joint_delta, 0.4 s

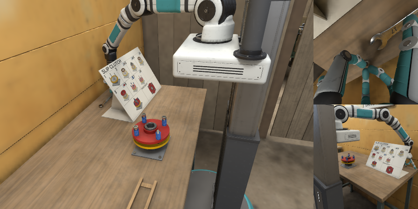R joints 24 82 52 3 45 -27, 690 -266 20, 4 2 -100, 100 3 4, 9, tips 0 -12 131, 111 -36 131, 8 11 131, -8 11 131, -111 -36 130. Torso joints 893. Base. Camera 18 811 591, 28 -81 -51, -95 -30 -4

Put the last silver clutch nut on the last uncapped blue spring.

R501523477507493493501t500498502i502499498m500501501r499500501l498500498
